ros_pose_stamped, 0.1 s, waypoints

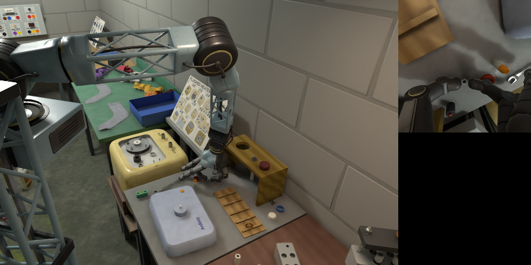R 552 -458 6, 6 17 -98, -17 97 16, 13, tips 0 -19 157, 30 125 157, 0 17 160, -30 123 158. Camera -456 -644 878, 83 19 -52, 23 -97 0
pose: {position: {x: 0.5516, y: -0.4581, z: 0.0061}, orientation: {x: -0.082, y: 0.993, z: 0.082, w: 0.038}}
gripper: {position: 0.0127}
thumb: {thumb_x: 0.0000, thumb_y: -0.0186, thumb_z: 0.1574}
index: {index_x: 0.0303, index_y: 0.1245, index_z: 0.1566}
middle: {middle_x: 0.0000, middle_y: 0.0174, middle_z: 0.1601}
ring: {ring_x: -0.0303, ring_y: 0.1233, ring_z: 0.1583}

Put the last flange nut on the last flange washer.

pose: {position: {x: 0.5522, y: -0.4586, z: 0.0062}, orientation: {x: -0.082, y: 0.993, z: 0.081, w: 0.039}}
gripper: {position: 0.0091}
thumb: {thumb_x: 0.0000, thumb_y: -0.0161, thumb_z: 0.1583}
index: {index_x: 0.0303, index_y: 0.1241, index_z: 0.1571}
middle: {middle_x: 0.0000, middle_y: 0.0139, middle_z: 0.1601}
ring: {ring_x: -0.0303, ring_y: 0.1243, ring_z: 0.1575}
